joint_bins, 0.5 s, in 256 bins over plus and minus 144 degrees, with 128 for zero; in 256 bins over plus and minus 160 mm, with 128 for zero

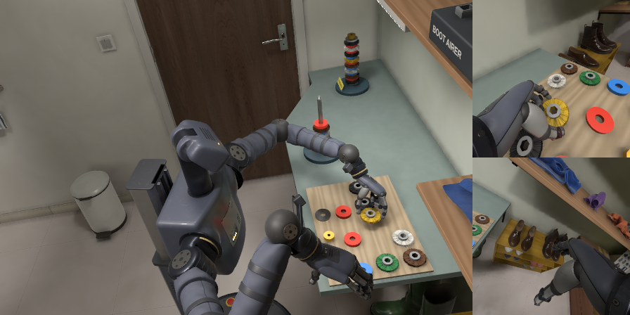R joints 112 60 -62 109 -92 106 -133, 461 -280 386, 0 0 -100, 100 0 0, 96, tips 15 -12 123, 21 106 124, 4 106 125, -13 107 122, -28 104 102. L joints 48 66 -53 104 85 -49 28, 538 242 54, -12 -47 -87, -98 19 3, 45, tips 15 -5 125, 15 -86 126, 6 -44 67, -9 -40 59, -21 -40 53. Torso joints 605. Camera 511 -873 1256, -28 73 -62, 96 21 -18

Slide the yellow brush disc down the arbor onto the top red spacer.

128 128 128 128 128 128 128 255 128 128 128 128 128 128 128 128 128 128 128 128 128 128 128 128 144 132 136 134 128 136 79 128 128 128 128 128 128 128 127 125 128 127 126 128 127 126 128
